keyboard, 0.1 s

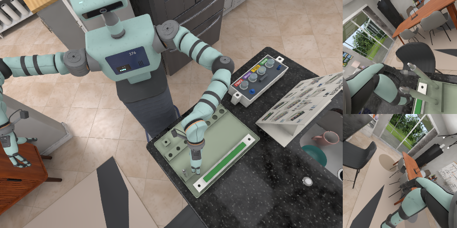R -634 590 146, 0 100 -1, 7 -1 -100, 81, tips 13 -10 103, 18 89 104, 3 90 105. L 0 733 112, 1 100 0, -8 0 100, 36, tips 13 -14 105, 20 -63 105, 6 -64 105. Base. Camera 1904, -12 90 42, 99 13 0

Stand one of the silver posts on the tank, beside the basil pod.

L> f16 x8 thumb 0 -1 0 index 0 1 0 middle 0 1 0
